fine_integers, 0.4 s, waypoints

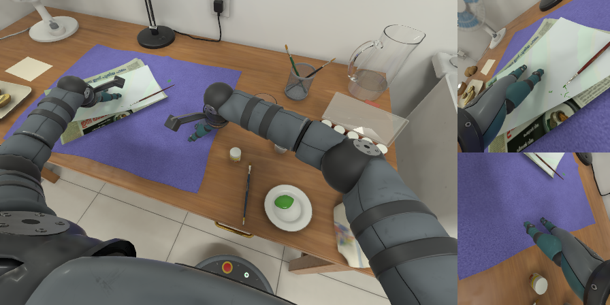R 416 169 773, -22 -25 -94, 69 65 -33, 49, tips 69 88 87, 35 146 93, 5 157 97, -23 148 93, -49 124 82. L 448 576 739, -3 2 -100, -70 -72 1, 49, tips 69 -88 87, 34 -147 92, 8 -156 98, -23 -148 93, -49 -124 82. Camera 117 24 1280, 50 17 -85, 32 -95 0
41582,16922,77339,-11767,-27547,4813,4886,6852,8775,8677,3459,14596,9335,522,15727,9724,-2293,14778,9310,-4906,12394,8172,44821,57640,73857,-29063,11763,477,4873,6882,-8776,8685,3393,-14656,9249,754,-15643,9824,-2293,-14783,9346,-4913,-12415,8160

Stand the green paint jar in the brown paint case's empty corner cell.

41442,16710,76890,-11684,-27362,5231,4821,6833,8776,8692,3423,14529,9402,639,15657,9591,-2292,14779,9306,-4889,12356,8185,44296,59940,73591,-29101,12092,606,4724,6819,-8770,8695,3386,-14652,9257,617,-15308,10245,-2287,-14759,9340,-4915,-12430,8173
